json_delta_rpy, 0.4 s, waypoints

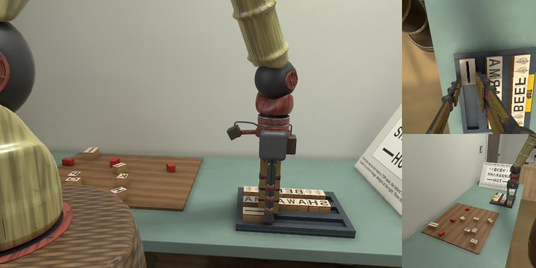R 286 -442 43, 0 0 -100, 95 -30 0, 33. Base. Camera -392 -195 386, 96 -14 -25, -14 -99 0

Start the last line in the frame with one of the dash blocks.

{"arm": {"position": {"x": 0.1, "y": -0.2, "z": -0.7}, "grip": 0.34}, "base": {"forward": 0.2, "left": 0.1, "turn_left": 0.0}}
